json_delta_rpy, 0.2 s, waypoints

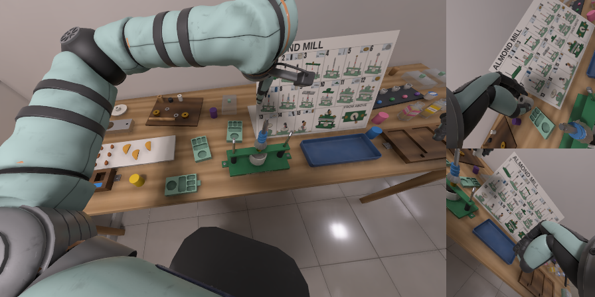R 442 -298 231, -2 -1 -100, 92 39 -2, 0, tips 18 37 68, 14 41 104, 5 37 62. L 502 37 217, 5 1 -100, -100 3 -5, 12, tips 12 -27 104, 20 -52 104, 5 -51 105. Base. Head 17 46. Camera 172 23 469, 51 21 -84, 29 -96 -6

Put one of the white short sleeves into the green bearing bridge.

{"right": {"position": {"x": 0.0, "y": 0.6, "z": 0.4}, "thumb": {"thumb_x": 0.4, "thumb_y": 0.6, "thumb_z": 0.1}, "index": {"index_x": -0.5, "index_y": 0.5, "index_z": 0.1}, "middle": {"middle_x": -0.2, "middle_y": -0.2, "middle_z": -0.4}}, "left": {"position": {"x": -13.6, "y": -48.7, "z": 0.4}, "rotation": {"roll": -0.9, "pitch": 0.2, "yaw": -0.6}, "grip": 0.00, "thumb": {"thumb_x": 0.4, "thumb_y": -13.7, "thumb_z": -4.8}, "index": {"index_x": -1.0, "index_y": 5.3, "index_z": -1.8}, "middle": {"middle_x": -0.3, "middle_y": 7.9, "middle_z": -3.2}}, "base": {"forward": -0.2, "left": -0.8, "turn_left": -0.1}, "head": {"pan": -0.1, "tilt": -0.3}}
